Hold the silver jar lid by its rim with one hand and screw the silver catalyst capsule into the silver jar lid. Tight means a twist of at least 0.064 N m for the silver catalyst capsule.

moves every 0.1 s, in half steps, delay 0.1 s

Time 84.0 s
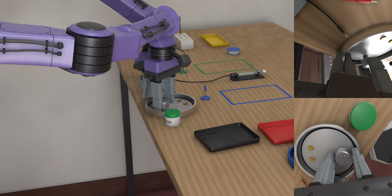C523 R508634550499600500440500420037e473571475 L498636565489583445579474445007e434547611

R500500500500490500500
hold
hold
R500500500500538500491
R500500500500576500500
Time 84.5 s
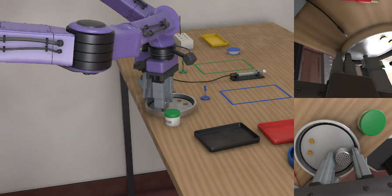C523 R509634550500600500453500412037e473570475 L498636565489583445579474445007e434547611

R500500500500602500500
R500500500500606500497
R500500500500606500500
R500500500500604500496e495522503
R500500500500478500508 L500500500
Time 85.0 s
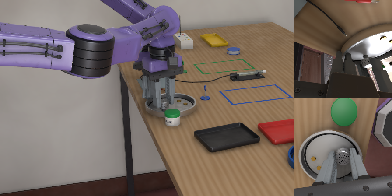C523 R509634550500600500407500462029e472573475 L498636565489583446579474445007e434547611

hold
hold
hold
hold
R500500500500514500507
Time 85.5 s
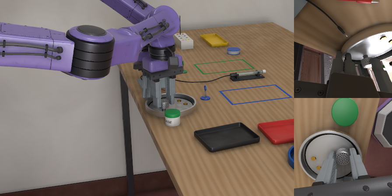C523 R509634550500600500411500454029e472573475 L498636565489583446579474445007e434547611

R500500500500530500500
R500500500500542500500
R500500500500546500500
R500500500500546500500
R500500500500542500500
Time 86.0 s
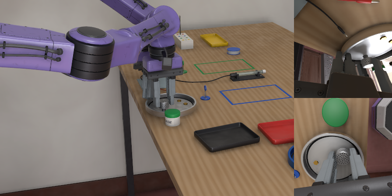C523 R509634550500600500405500470029e472574475 L498636565489583446579474445007e434547611

R500500500500530500500
hold
hold
hold
R500496500500500500511 L500496500500500500512
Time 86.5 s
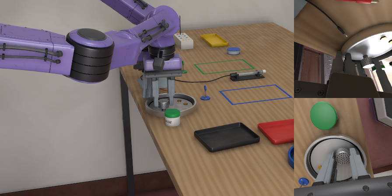C523 R509634550500600500400500493029e472575475 L498636565489583446579474445007e434547611

R500492500 L500492500
R500484500 L501486502
R500476500 L500478504
R499462498 L500464509
R499446498500498500500 L502450512502500499500
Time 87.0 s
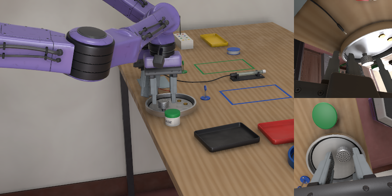C523 R509632550500600500400500493040e472574475 L499634565489583446579474445019e434545611

R503428492 L504434520
R506416486 L504422525
R509416482 L505422527
R508428485 L504432525
R504454491 L504456516
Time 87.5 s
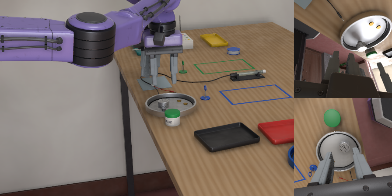C523 R510616548500600500400500493040e474566472 L499619570490584446579474445019e430537613

hold
hold
hold
hold
hold
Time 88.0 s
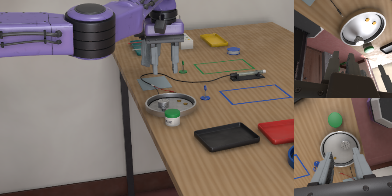C523 R510610547500600500400500493040e474562471 L500614572489584446579475445019e429535614

hold
hold
hold
hold
hold
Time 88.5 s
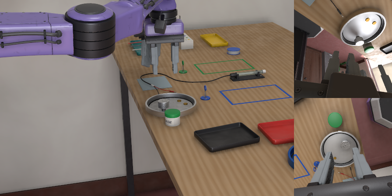C523 R510610547500600500400500493040e474562471 L500614572489584446579475445019e429535614

hold
hold
hold
hold
hold
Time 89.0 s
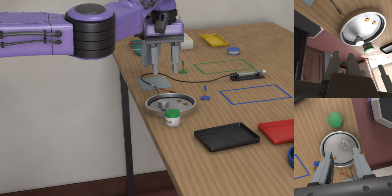C523 R510610547500600500400500493040e474562471 L500614572489584446579475445019e429535614

done
